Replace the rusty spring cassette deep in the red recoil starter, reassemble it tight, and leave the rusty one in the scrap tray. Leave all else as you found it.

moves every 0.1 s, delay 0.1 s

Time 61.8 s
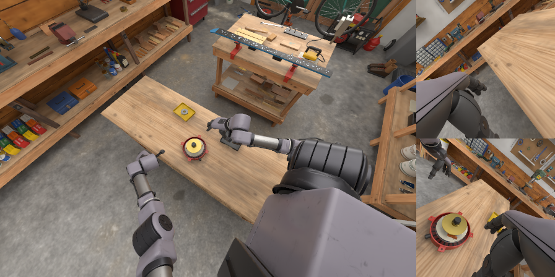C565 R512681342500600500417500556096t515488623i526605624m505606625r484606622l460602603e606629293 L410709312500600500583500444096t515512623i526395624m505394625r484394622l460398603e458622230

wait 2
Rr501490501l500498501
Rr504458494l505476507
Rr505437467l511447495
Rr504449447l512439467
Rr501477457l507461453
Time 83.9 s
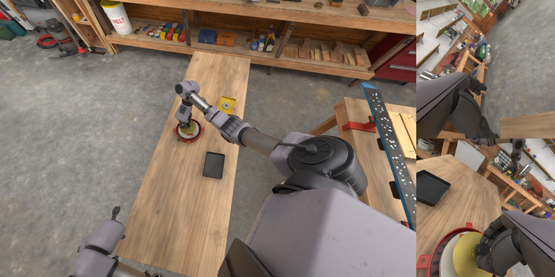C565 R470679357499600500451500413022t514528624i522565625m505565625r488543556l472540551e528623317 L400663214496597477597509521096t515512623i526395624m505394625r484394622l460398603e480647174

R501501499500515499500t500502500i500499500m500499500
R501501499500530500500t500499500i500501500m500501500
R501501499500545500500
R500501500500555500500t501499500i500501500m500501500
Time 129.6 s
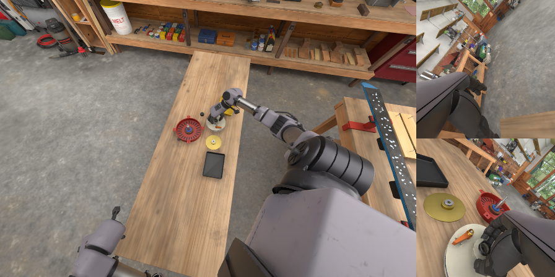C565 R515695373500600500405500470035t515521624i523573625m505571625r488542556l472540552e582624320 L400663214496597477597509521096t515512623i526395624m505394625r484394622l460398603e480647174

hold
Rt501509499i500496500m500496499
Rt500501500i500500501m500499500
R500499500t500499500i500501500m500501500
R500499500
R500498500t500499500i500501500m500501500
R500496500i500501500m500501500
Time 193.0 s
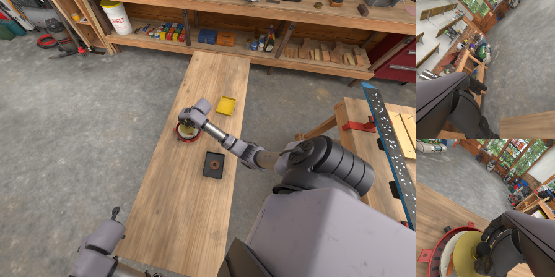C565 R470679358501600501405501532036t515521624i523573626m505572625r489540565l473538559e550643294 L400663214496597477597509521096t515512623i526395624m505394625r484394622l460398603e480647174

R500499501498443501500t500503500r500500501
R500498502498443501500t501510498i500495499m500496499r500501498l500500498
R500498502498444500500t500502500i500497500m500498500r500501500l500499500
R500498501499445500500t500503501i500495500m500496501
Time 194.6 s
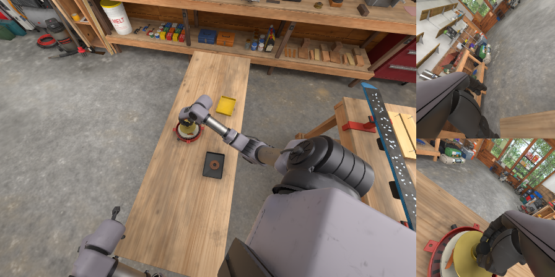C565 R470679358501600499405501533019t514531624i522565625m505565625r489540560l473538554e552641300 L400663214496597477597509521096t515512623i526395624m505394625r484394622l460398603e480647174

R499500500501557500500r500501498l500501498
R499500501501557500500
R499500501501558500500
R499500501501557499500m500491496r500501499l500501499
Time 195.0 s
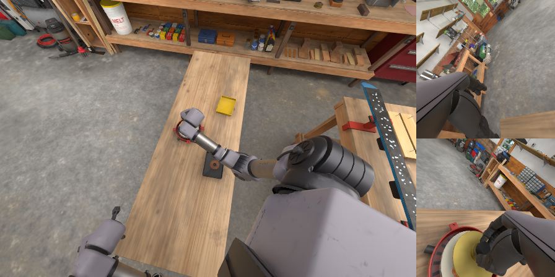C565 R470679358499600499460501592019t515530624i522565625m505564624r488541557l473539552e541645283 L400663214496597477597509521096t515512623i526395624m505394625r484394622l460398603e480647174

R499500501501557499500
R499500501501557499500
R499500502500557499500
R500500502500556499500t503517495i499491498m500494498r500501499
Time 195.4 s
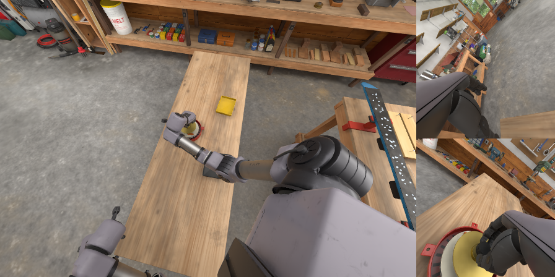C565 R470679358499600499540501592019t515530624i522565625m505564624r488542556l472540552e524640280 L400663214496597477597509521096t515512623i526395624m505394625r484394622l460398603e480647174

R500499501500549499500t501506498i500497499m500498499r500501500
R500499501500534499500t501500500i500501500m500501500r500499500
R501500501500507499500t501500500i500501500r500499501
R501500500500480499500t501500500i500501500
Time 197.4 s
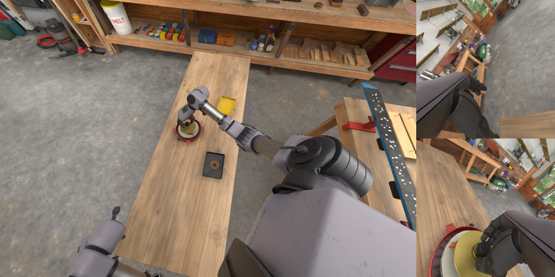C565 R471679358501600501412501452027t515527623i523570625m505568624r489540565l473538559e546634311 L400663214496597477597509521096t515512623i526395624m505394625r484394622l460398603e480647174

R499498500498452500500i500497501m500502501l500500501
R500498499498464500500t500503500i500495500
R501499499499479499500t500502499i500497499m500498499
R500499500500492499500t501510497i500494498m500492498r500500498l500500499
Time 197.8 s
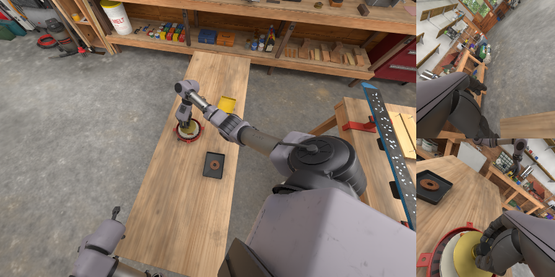C565 R471679358499600500457500410025t515528625i522567626m505569625r489540566l473538560e526622318 L400663214496597477597509521096t515512623i526395624m505394625r484394622l460398603e480647174

Rt501517495i499491497m500489497r500500497l500500497
hold
Rr500500497l500500497
R500499500r500500497l500500498
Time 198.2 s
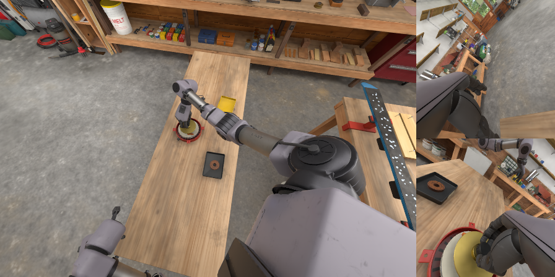C565 R470679359500600500460500408020t515530624i522565625m505565625r489540564l473538557e523620319 L400663214496597477597509521096t515512623i526395624m505394625r484394622l460398603e480647174

R500499500500507500500l500500498
R500500500500520500500r500500497l500500498
R500500500500535500500
R500500500500548500500t502515496r500501497l500501498
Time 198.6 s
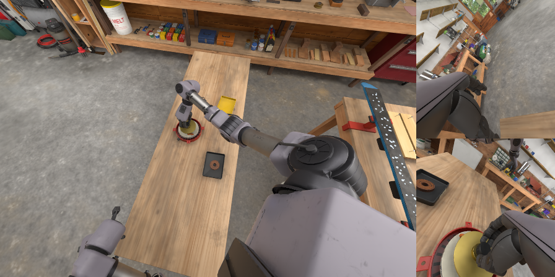C565 R470679358501600500443501418020t514530624i522565625m505565625r489540560l473538554e527623318 L400663214496597477597509521096t515512623i526395624m505394625r484394622l460398603e480647174

R499500499500554501500t502517495i499491498m500491497l500501498
R499500500500557501500t503519493i499490497m500490496r500501498l500501498
R499500500500557501500t503522493i499488497m500489496r500501498
R499500500500556501500l500501499
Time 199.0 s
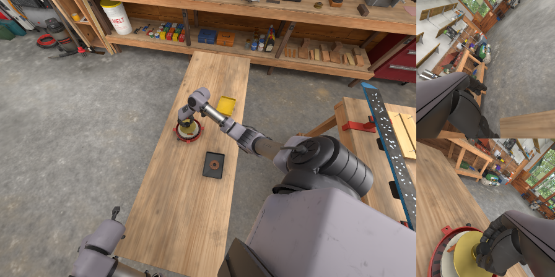C565 R470679358501600500401501483020t515530624i522565625m505565625r488541557l473539552e547635310 L400663214496597477597509521096t515512623i526395624m505394625r484394622l460398603e480647174

R499500500501556501500r500501499
R499500501501556500500r500501499l500501499
R499500501501556500500
R499500501501555499500
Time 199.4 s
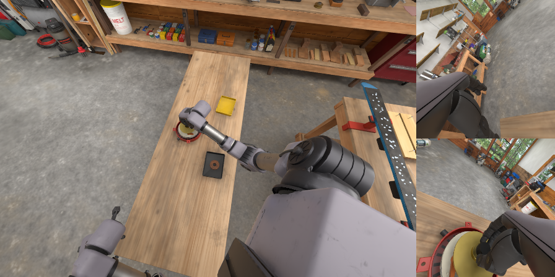C565 R470679358500600499421501561020t515530624i522565625m505565625r488542556l472540551e549644292 L400663214496597477597509521096t515512623i526395624m505394625r484394622l460398603e480647174

R499500501501555499500
R499500501501557499500
R500500501501558499500
R500500501500557498500
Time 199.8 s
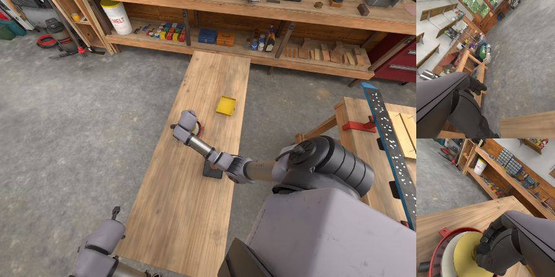C565 R470679358499600499490501600020t515530624i522565625m505565625r488543555l472540551e534644280 L400663214496597477597509521096t515512623i526395624m505394625r484394622l460398603e480647174

R500500501500556498500
R500499501500556498500
R500499501500552499500t501511497i500495499m500495498
R500499500500542499500t501500500i500501500m500499500
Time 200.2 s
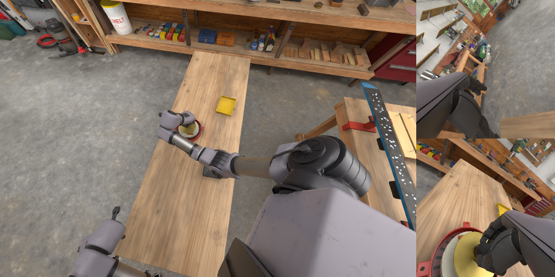C565 R470679359499600500566501575020t514530624i522565625m505565625r488543555l472540551e517636284 L400663214496597477597509521096t515512623i526395624m505394625r484394622l460398603e480647174

R501499500t501500500m500501500
R501499500499494498500t501500500i500501500
R501500499499469499500t501500500i500501500
R500501499499453500500m500501500
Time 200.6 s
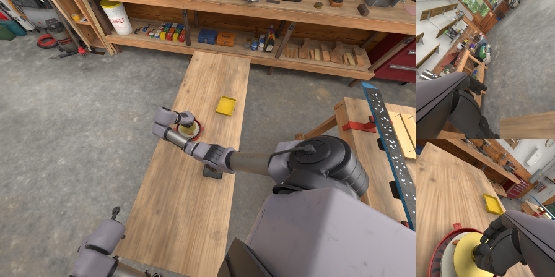C565 R470679359500600500577500564024t515527625i522566626m505566625r488543555l472540551e510630289 L400663214496597477597509521096t515512623i526395624m505394625r484394622l460398603e480647174

R501500499500446500500t499496500i500504500m500505500r500500501
R501500499501443500500t499493500i501506500m500508500r500498505l500499504
R501500499500443500500t499492500i500505500m500506500r500498507l501498505
R501500500500443500500t500496500m500502500r500498508l501498507
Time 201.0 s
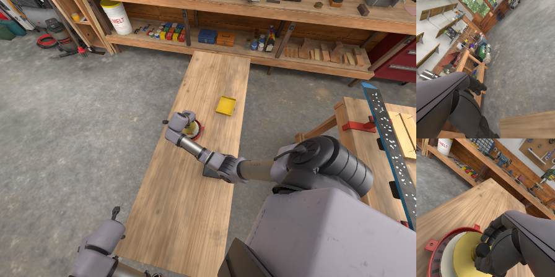C565 R470679358500600499509501600034t515523625i523571626m505572625r488541558l473539553e525641280 L400663214496597477597509521096t515512623i526395624m505394625r484394622l460398603e480647174

R501499501500443501500t501500500m500499500
R501500500500444501500r500500503l500500503
R500500500500444501500t500501500r500500502
R500500500500443501500l500500501
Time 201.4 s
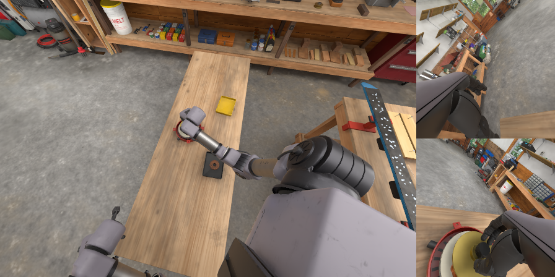C565 R470679358501600500434500575036t515521625i523573626m505572625r489540565l473538559e542645284 L400663214496597477597509521096t515512623i526395624m505394625r484394622l460398603e480647174

R500499500499442501500
R500499500499443501500
R500499501498443500500t500502500i500498500m500499500
R501499501498444500500t500507499i500496499m500497499r500500499l500500499
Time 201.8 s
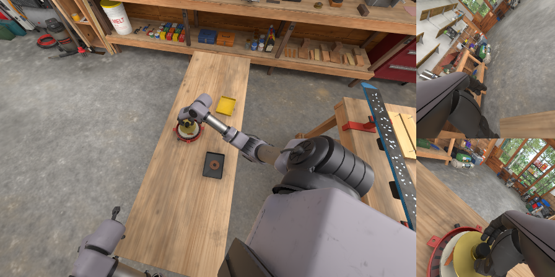C565 R470679358501600501400501501036t515521625i523573626m505572625r489540566l473537559e551640302 L400663214496597477597509521096t515512623i526395624m505394625r484394622l460398603e480647174

R500498501498443501500t500502500i500498500m500499500r500500501l500500501
R500499501499444501500t500503500i500496500m500496500r500500501l500500501
R499498500499448500500t500503500i500496500m500496500
R499498500499457499500t500504500i500495500m500495500
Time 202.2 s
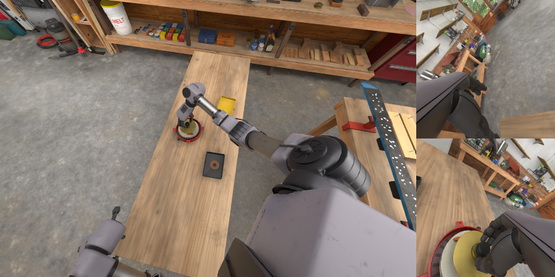C565 R470679359500600501430501428028t515525624i522569625m505569625r489540567l473537560e538629315 L400663214496597477597509521096t515512623i526395624m505394625r484394622l460398603e480647174

R500498499499477499500t500504500i500495500m500495500r500500499l500500499
R501499499499506500500t500501500i500499500m500496500
R502501499499531499500t501508498i500496499m500498499
R501501499499547499500t502517494i499492497m500495497r500500497l500500498
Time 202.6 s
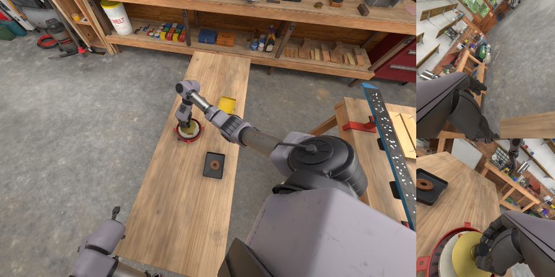C565 R470679359500600501443500418023t515527625i522566626m505565625r489540566l473537559e528623318 L400663214496597477597509521096t515512623i526395624m505394625r484394622l460398603e480647174

R500501499500555500500t503524492i499488496m500490495l500500497
R500501499500556501500t503522492r500500497
R499501499500557501500i499488496m500489496r500500497l500500498
R499501499500556501500t503522493l500500498
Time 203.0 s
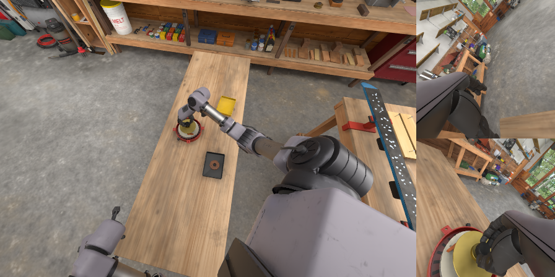C565 R470679359501600500402501482020t514530624i522565625m505565624r489540563l473537556e547635310 L400663214496597477597509521096t515512623i526395624m505394625r484394622l460398603e480647174

R499500499500557501500m500490497r500500497l500500498
R499500499500557501500
R499501499501558500500r500501497l500501498
R499501500501557499500
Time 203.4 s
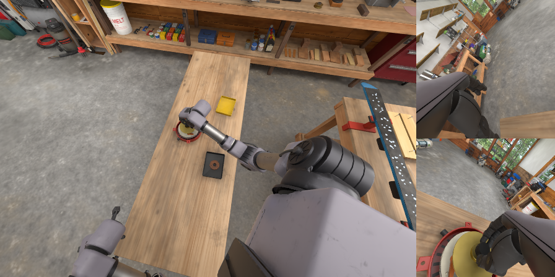C565 R470679358500600499420501561020t514530624i522565625m505564625r489540559l473538554e549643293 L400663214496597477597509521096t515512623i526395624m505394625r484394622l460398603e480647174

R499501500501556499500
R499501500501557499500m500490496r500501498l500501498
R499501500500557499500
R499501500500557499500
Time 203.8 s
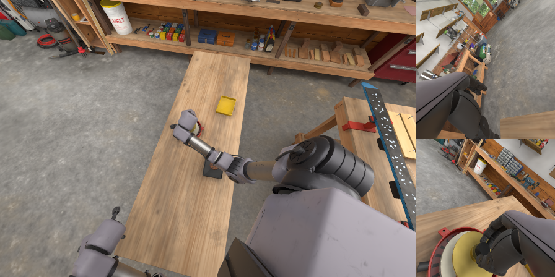C565 R470679358499600499490501599020t514530624i522565625m505564625r488542557l473539552e534644280 L400663214496597477597509521096t515512623i526395624m505394625r484394622l460398603e480647174

R499501500500557499500
R499501500500558499500
R499500500500552499500t502512497i500494499m500495498r500501500
R499500500500544498500t501500500i500501500m500499500r500500501
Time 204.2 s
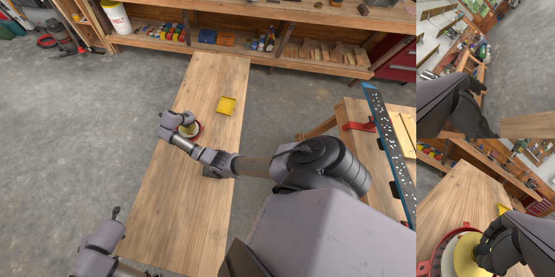C565 R470679359499600500566501575020t514530624i522565625m505564625r488542556l472539551e517636284 L400663214496597477597509521096t515512623i526395624m505394625r484394622l460398603e480647174

R500500500500529498500i500499500m500499500r500499500
R500500500500514499500t501501500i500499500r500499500
hold
hold
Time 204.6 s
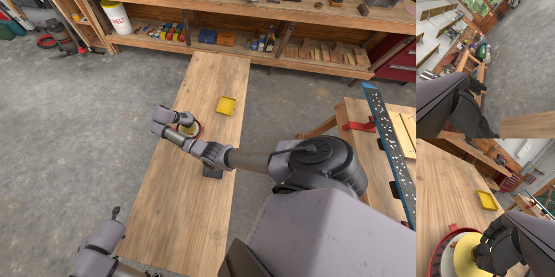C565 R470679359500600501588500548023t514527624i522566625m505565625r488541556l472539551e508628291 L400663214496597477597509521096t515512623i526395624m505394625r484394622l460398603e480647174

hold
R499501500499487500500t501499499i500503499m500502499
R499501500499471500500t501494499i501508499m500507499r500500502l500499502
R500501499500458500500t501493500i501509500m500508500r500499505l500499504
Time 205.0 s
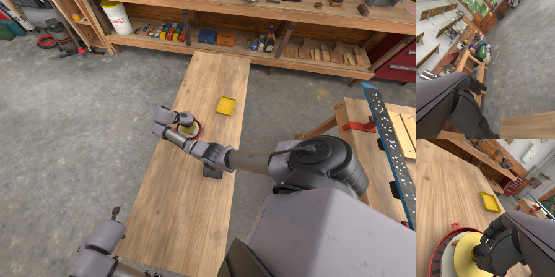C565 R470679359500600499581500559025t514527624i522567625m505567625r488541556l472539551e509629290 L400663214496597477597509521096t515512623i526395624m505394625r484394622l460398603e480647174

R501500499500449500500i500505500r500499505l500498505
R502500499501445500500t500498501i500500501m500502501r500499506l500499505
R501500500501443501500m500499500r500500505l500500504
R501500500500443501500m500499500r500500504
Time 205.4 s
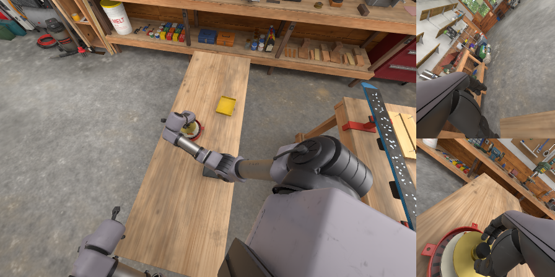C565 R470679358501600499519500598038t515521624i523573625m505573625r489540563l473537557e523640281 L400663214496597477597509521096t515512623i526395624m505394625r484394622l460398603e480647174

R501499501500444501500
R501499501500444501500l500500501
R501500500500444501500
R500500500500443501500
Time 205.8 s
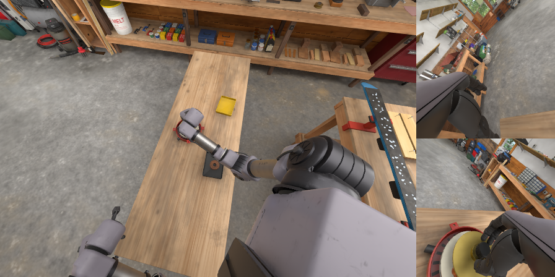C565 R470679358501600500441501581036t515521625i523572626m505573625r489540566l473538559e540645283 L400663214496597477597509521096t515512623i526395624m505394625r484394622l460398603e480647174

R500500500499444501500
R500499501499444501500
R501499501498444501500t500502500i500498500m500499501
R501499501498444501500t501504499m500499500
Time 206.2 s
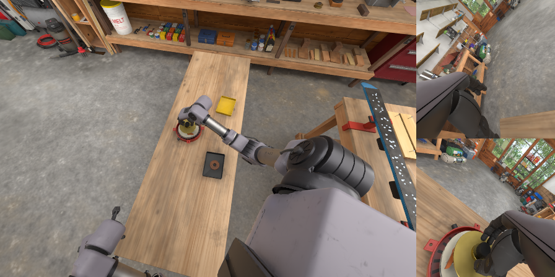C565 R470679358501600501401501511036t515521625i523572626m505573625r489540566l473538560e551641299 L400663214496597477597509521096t515512623i526395624m505394625r484394622l460398603e480647174

R500499501498443500500t501509498i500495499m500497499r500500499l500500499
R500498501499444500500t500503500i500497500m500497500r500500501l500499500
R500498501499444500500t500503500i500495500m500496500
R500498501498452500500m500496501r500500501
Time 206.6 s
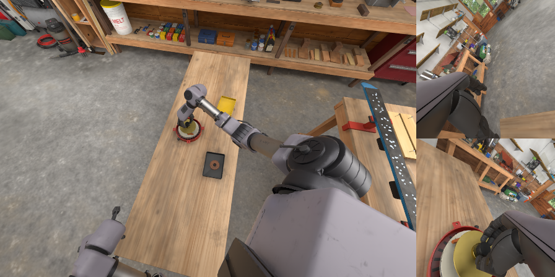C565 R470679359500600502424501435027t515527624i522568625m505570625r489540566l473537559e541631314 L400663214496597477597509521096t515512623i526395624m505394625r484394622l460398603e480647174

R499498500498465499500t500503500i499495500m500495500
R500499499499493499500i500499500m500495500l500501500
R501500499500520499500t500503499i500497499m500498499r500500499
R502501499500540499500t501513497i499493498m500496498r500500497l500501498
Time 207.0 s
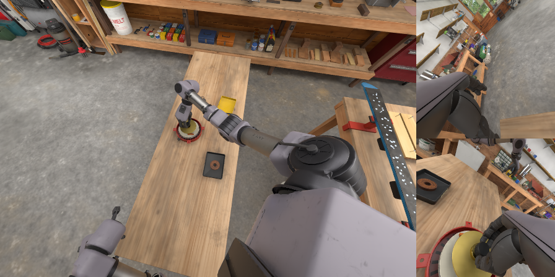C565 R470679359500600500447500415023t515527624i522566626m505564625r489540566l473537560e526622318 L400663214496597477597509521096t515512623i526395624m505394625r484394622l460398603e480647174

R501501499499551500500t502521493i499488496m500491495
R500501499499556501500t503522492i499488496m500490495r500500497l500500497
R500501499500557501500t503522492i499487496m500489496r500500497
R499500499500556501500r500500497l500500498
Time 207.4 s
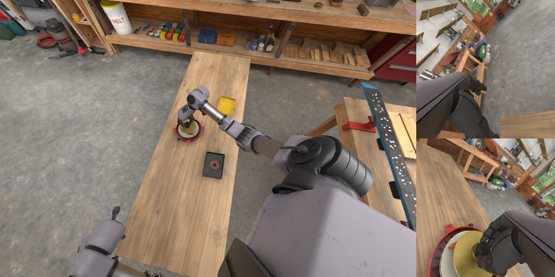C565 R470679359501600500404501472020t514530623i522565625m505564624r489540563l473538557e545634311 L400663214496597477597509521096t515512623i526395624m505394625r484394622l460398603e480647174

R499500499500557501500r500500497l500500498
R499500499500557500500t504522493r500500497l500500498
R499500500500557500500
R499501500500557500500r500501497l500501498
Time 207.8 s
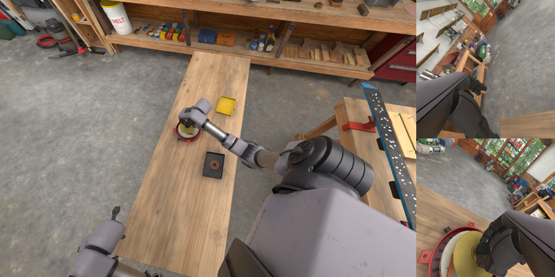C565 R470679358500600499414501552020t514530624i522565625m505564625r489540559l473538555e550643295 L400663214496597477597509521096t515512623i526395624m505394625r484394622l460398603e480647174

R499501500501556500500
R498500500501557499500
R498500500501557499500r500501499l500501498
R498500500500556499500
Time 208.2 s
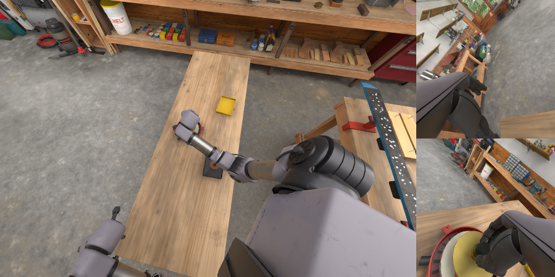C565 R470680359500600499481501598020t515529624i522564625m505564625r488541557l473539553e537644281 L400663214496597477597509521096t515512623i526395624m505394625r484394622l460398603e480647174

R499500500500556499500
R499500500500557499500
R498500500501555499500t503517495i499491498m500493498r500501500
R499500500500547499500t501506498i500497499m500497499r500501500
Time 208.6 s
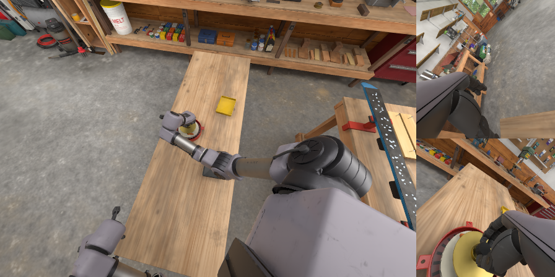C565 R470680359499600499558501581020t515529624i522564625m505564625r488542556l472540551e519637283 L400663214496597477597509521096t515512623i526395624m505394625r484394622l460398603e480647174

R499500500500535499500t500499500i500501500m500501500r500499500
R499500500500508499500r500499500
R499500500500481499500i500501500
R500501499499460500500t501500500i500501500m500500499
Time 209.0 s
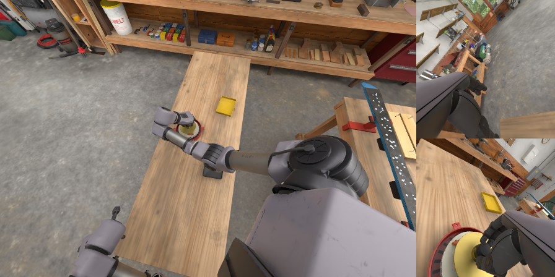C565 R470680359500600500580500560023t514527624i522566625m505566625r488542556l472540551e509629289 L400663214496597477597509521096t515512623i526395624m505394625r484394622l460398603e480647174

R500500500499449500500t500497500i500503500m500502500
R501499500500445500500t500493500i501506500m500507500r500499503l500499502
R501499500501443500500t500494500m500508500r500499505l500499504
R501500499501443501500m500504500r500499507l501498505
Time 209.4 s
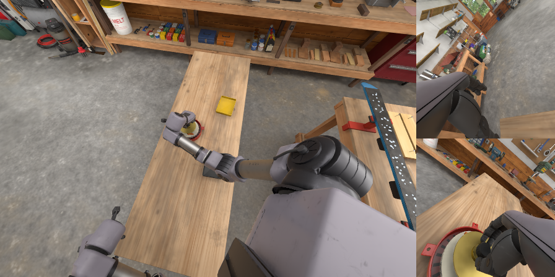C565 R470679359500600499519501598032t515523624i523570625m505570625r488541558l473539552e523640281 L400663214496597477597509521096t515512623i526395624m505394625r484394622l460398603e480647174

R501500500500445501500i500501500r500499506l500499505
R500500500500443501500r500499504l500499504
R500500501500443501500r500500503l500500503
R501500500499444500500
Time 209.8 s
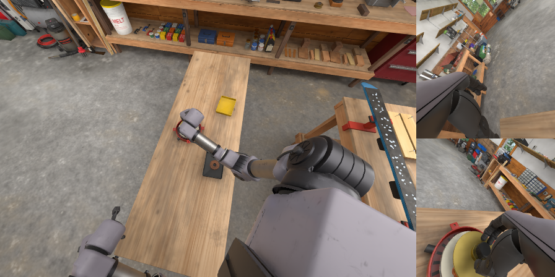C565 R470679358501600500440500580036t515521624i523572625m505572625r489540565l473537558e540645283 L400663214496597477597509521096t515512623i526395624m505394625r484394622l460398603e480647174

R501500500499444500500
R500499501499444501500
R500499501498444501500t500501501i500498500m500499501
R500499501498445500500t500502500m500499500
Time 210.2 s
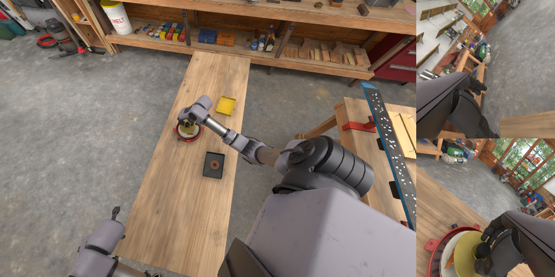C565 R470679358501600502401501510036t515521624i523572625m505572625r489540566l473538559e551641299 L400663214496597477597509521096t515512623i526395624m505394625r484394622l460398603e480647174

R500499501498445500500t501509499i500495499m500496499r500500498l500500499
R500499501498444500500t500502500i500497500m500497500r500499500l500500501
R501499501498444500500t500504500i500495500m500496500l500500501
R500498500498452500500t500502501m500496501r500500501l500500501
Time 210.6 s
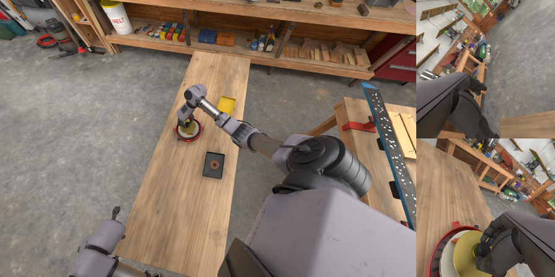C565 R470680359500600501424501435028t515526624i522568625m505569625r489540565l473538559e541631314 L400663214496597477597509521096t515512623i526395624m505394625r484394622l460398603e480647174

R500498500499463499500t500504500i500495500m500496500
R501499499499479498500t500504500i500499500m500495500
Rt500505499i500497499m500498499l500500499
Rt501514496i499492498m500495498r500500497l500500497
